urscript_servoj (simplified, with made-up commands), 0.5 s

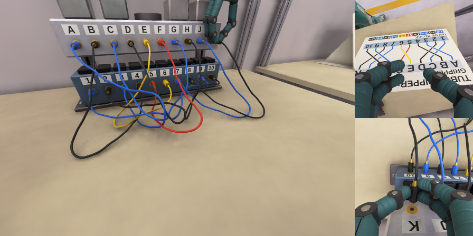R joints 107 62 -98 67 116 -80 -76, 577 -300 174, 2 9 -100, -14 99 9, 7, tips 0 -12 145, 12 13 146, -12 12 147. L joints 86 118 -44 109 122 -115 -84, 264 454 362, -1 1 -100, 30 95 1, 27, tips 0 22 146, 12 -21 147, -12 -21 147. Torso joints 478. Base. Head -20 35. Camera 191 -30 198, 77 -28 -58, -34 -94 0
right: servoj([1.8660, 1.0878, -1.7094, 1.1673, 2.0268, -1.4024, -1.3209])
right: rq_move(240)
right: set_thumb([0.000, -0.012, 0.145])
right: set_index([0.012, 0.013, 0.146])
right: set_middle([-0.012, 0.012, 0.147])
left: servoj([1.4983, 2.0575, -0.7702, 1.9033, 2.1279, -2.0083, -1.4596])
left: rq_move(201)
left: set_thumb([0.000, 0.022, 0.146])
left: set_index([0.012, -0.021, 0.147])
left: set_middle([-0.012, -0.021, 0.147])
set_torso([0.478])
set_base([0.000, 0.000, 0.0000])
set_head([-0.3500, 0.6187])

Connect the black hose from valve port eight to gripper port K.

right: servoj([1.8541, 1.0382, -1.6982, 1.0709, 2.0293, -1.4258, -1.3665])
right: rq_move(255)
right: set_thumb([0.000, 0.000, 0.140])
right: set_index([0.012, 0.003, 0.143])
right: set_middle([-0.012, 0.001, 0.143])
left: servoj([1.4980, 2.0557, -0.7702, 1.9023, 2.1271, -2.0085, -1.4594])
left: set_index([0.012, -0.021, 0.146])
left: set_middle([-0.012, -0.022, 0.146])
